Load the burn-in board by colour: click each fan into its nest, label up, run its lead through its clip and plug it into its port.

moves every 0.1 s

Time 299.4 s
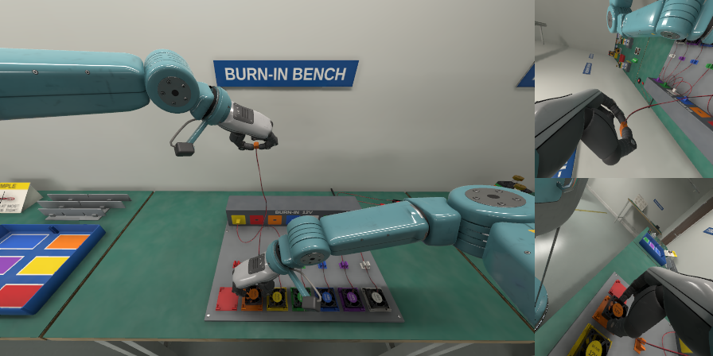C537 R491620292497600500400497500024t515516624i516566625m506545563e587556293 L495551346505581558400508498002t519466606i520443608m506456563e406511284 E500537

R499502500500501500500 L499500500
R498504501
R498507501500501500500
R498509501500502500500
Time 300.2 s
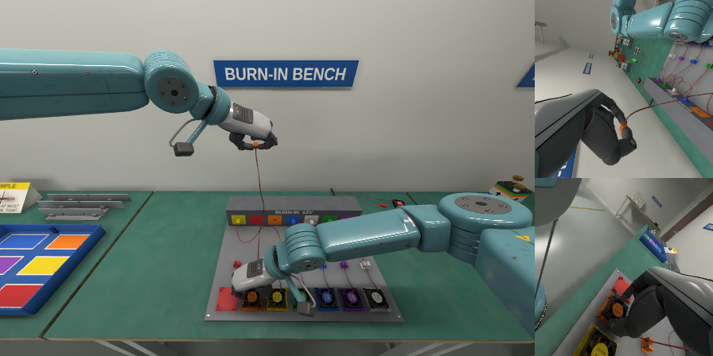C537 R490625292496600500400496503024t515516624i516566625m506545563e586560293 L494551346505581558400508498002t519466606i520443608m506456563e406511284 E500537

Rt500503500i500497500
R500501500t500499500i500501500
Rt500499500i500501500
Rt500498500i500502500
Rt500498500i500502500
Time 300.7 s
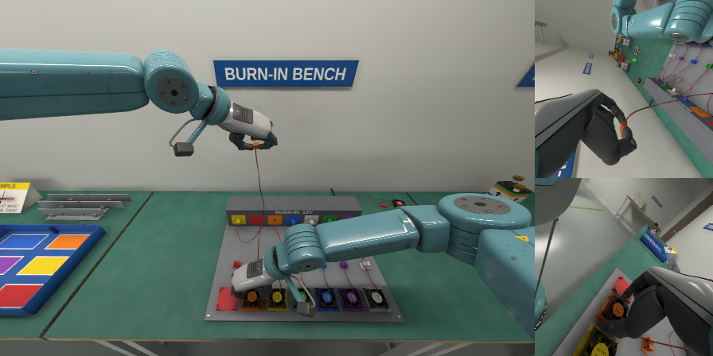C537 R490625292497600500400497503028t515514624i516569625m506545563e585560293 L494551346505581558400508498002t519466606i520443608m506456563e406511284 E500537

Rt500496500i500506500m500500502
Rt500498500i500508500m500499506
Rt500501500m500498507
Rt500504500m500499507
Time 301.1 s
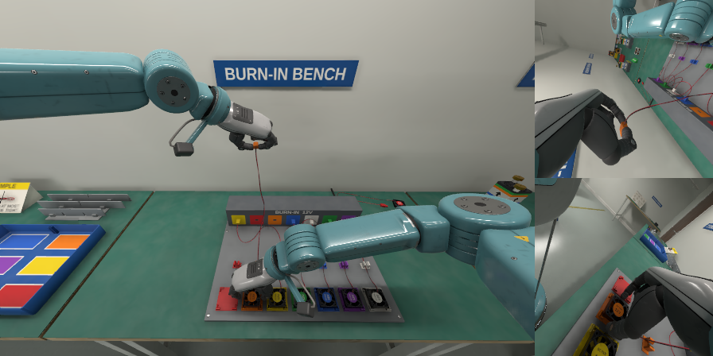C537 R490625292497600500400497503033t515513624i516576625m506543569e585560293 L494551346505581558400508498002t519466606i520443608m506456563e406511284 E500537

R500499500m500500505
R501496500i500501500m500501504
R503492500500499500500
R503491500500498500500
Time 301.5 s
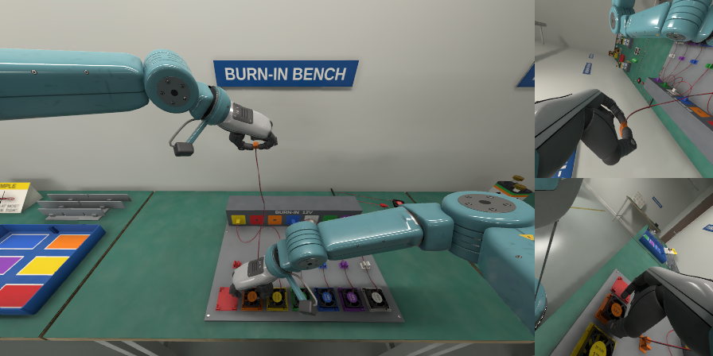C537 R491623292497600500400497502031t515515624i516577625m506544574e586559293 L494551346505581558400508498002t519466606i520443608m506456563e406511284 E500537

R503491499500498500500
hold
hold
R500500500
Rt500506500i500494500
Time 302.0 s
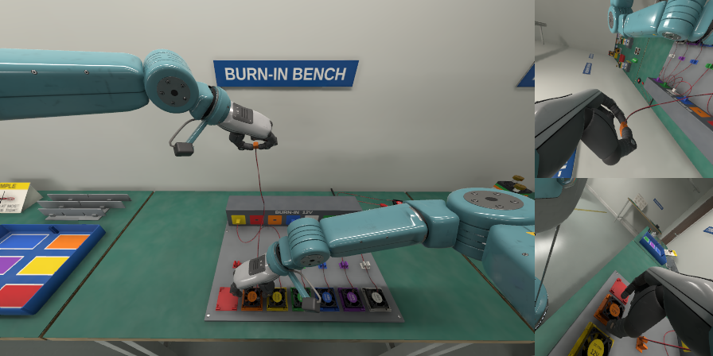C537 R491622292497600500400497501030t515516624i516577625m506544574e587558293 L494551346505581558400508498002t519466606i520443608m506456563e406511284 E500537

Rt500511500i500489500
Rt500512500i500488500
Rt500511500i500495500
Rt500503500i500494500
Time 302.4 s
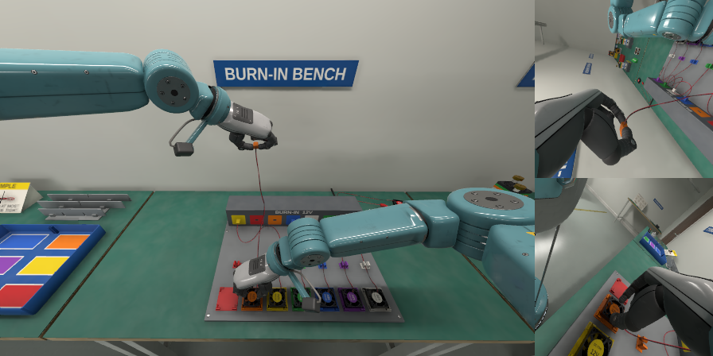C537 R491621292497600500400497501011t515529625i516566626m506544574e587557293 L494551346505581558400508498002t519466606i520443608m506456563e406511284 E500537

Rt500504500
Rt500502499i500495499
Rt500501500i500499500
R500503500t500501500
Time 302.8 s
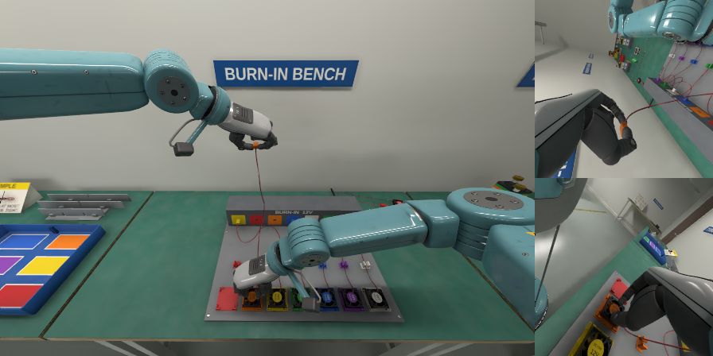C537 R491622292497600500400497501008t515531624i516562625m506544574e587558293 L494551346505581558400508498002t519466606i520443608m506456563e406511284 E500537

R500509500
R500513500
R501517500
R501519500i499501500
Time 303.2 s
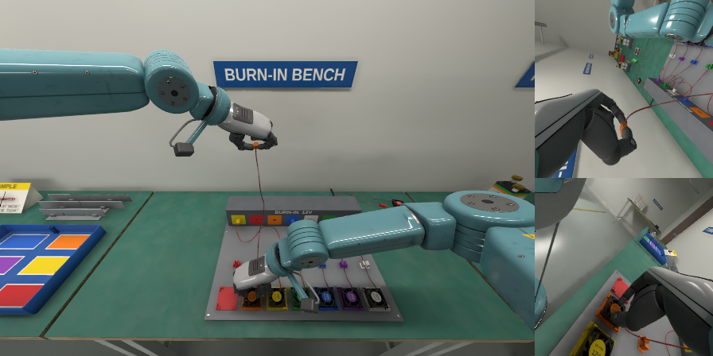C537 R491623293496600501400496501008t516530624i516561625m506544574e586559294 L494551347505581559400508498002t519466606i520443608m506456563e406511284 E500537

R501519500t499502500
R500501502500500500500i499502500
hold
hold
